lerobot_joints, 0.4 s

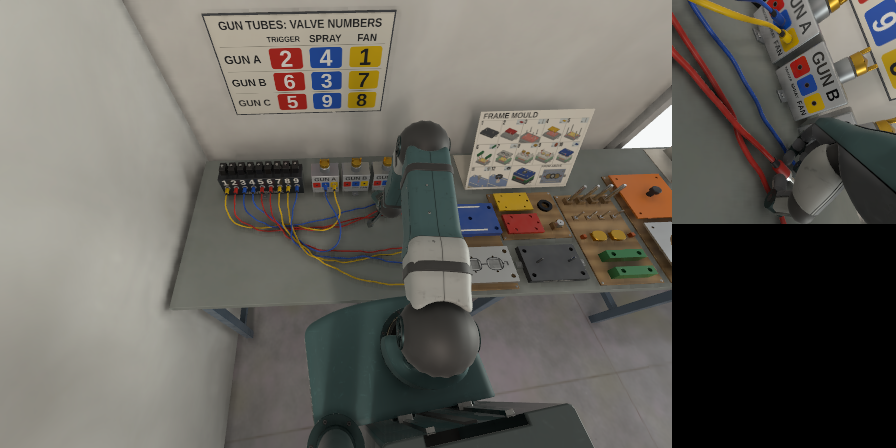R joints 13 75 95 -31 -29, 604 -130 -1, 6 -32 -95, 98 17 0, 7, tips 18 31 107, 18 62 108, 6 43 74. Torso joints 832. Base. Head -10 59. Camera 6 161 948, 51 -9 -86, -17 -98 0
{"j1.pos": 13.1, "j2.pos": 75.5, "j3.pos": 94.9, "j4.pos": -31.3, "j5.pos": -29.5, "grip.pos": 7, "thumb_x.pos": 17.7, "thumb_y.pos": 30.9, "thumb_z.pos": 106.6, "index_x.pos": 18.0, "index_y.pos": 62.3, "index_z.pos": 108.0, "middle_x.pos": 6.4, "middle_y.pos": 43.1, "middle_z.pos": 74.2, "t1.pos": 832.3, "forward.pos": 0.0, "left.pos": 0.0, "turn_left.pos": 0.0, "pan.pos": -10.0, "tilt.pos": 59.0}

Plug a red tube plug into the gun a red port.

{"j1.pos": 13.1, "j2.pos": 75.6, "j3.pos": 94.8, "j4.pos": -31.3, "j5.pos": -29.5, "grip.pos": 2, "thumb_x.pos": 17.5, "thumb_y.pos": 33.6, "thumb_z.pos": 106.6, "index_x.pos": 18.9, "index_y.pos": 56.3, "index_z.pos": 108.1, "middle_x.pos": 6.4, "middle_y.pos": 43.1, "middle_z.pos": 74.3, "t1.pos": 832.2, "forward.pos": -0.1, "left.pos": 0.0, "turn_left.pos": 0.0, "pan.pos": -10.0, "tilt.pos": 59.0}
